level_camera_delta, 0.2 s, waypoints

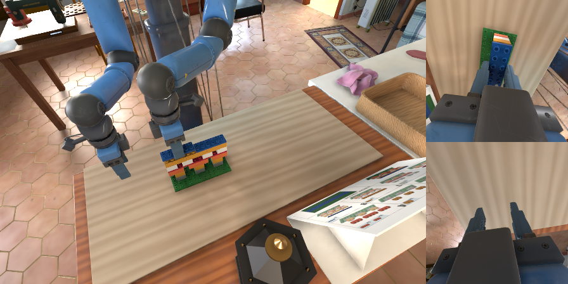R -307 535 384, 0 100 0, 38 0 -93, 48. L -138 485 403, 0 100 0, -38 0 93, 31. Base. Camera 1432, -6 75 66, 100 7 0

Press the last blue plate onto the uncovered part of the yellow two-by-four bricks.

R501499500500502499500 L500504500500500500469 B500500500
